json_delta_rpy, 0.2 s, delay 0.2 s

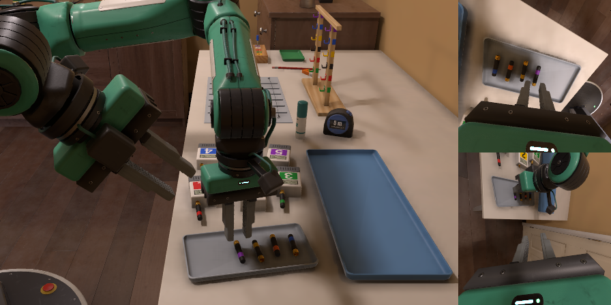R 702 249 236, 19 68 -71, 19 68 71, 26. L 618 406 42, -1 0 -100, -33 -95 0, 20. Camera 1109 35 506, -72 52 -46, 58 81 0

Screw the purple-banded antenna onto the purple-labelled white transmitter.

{"right": {"position": {"x": -0.1, "y": 0.1, "z": 0.0}}, "left": {"position": {"x": 0.1, "y": 0.5, "z": -9.3}}}
